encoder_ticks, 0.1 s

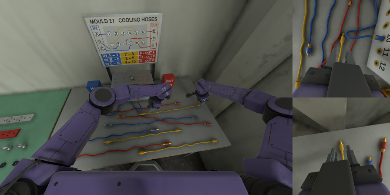R joints 99 50 53 80 55 82 -89, 572 -431 911, 7 -38 -92, -98 -18 0, 34. L joints 89 -10 67 57 59 113 -53, 499 -24 929, -6 39 -92, 99 14 0, 31. Torso joints 829. Base. Head 0 52. Camera 125 0 1538, 62 0 -79, 0 -100 0
3171,2612,2650,2955,2673,2982,1038,34,3062,1937,2807,2700,2714,3334,1449,31,829,0,0,2048,2047,2639

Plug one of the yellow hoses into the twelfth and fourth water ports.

3126,2591,2656,2919,2680,2947,1060,34,3061,1936,2806,2699,2714,3334,1448,31,829,0,0,2048,2049,2638
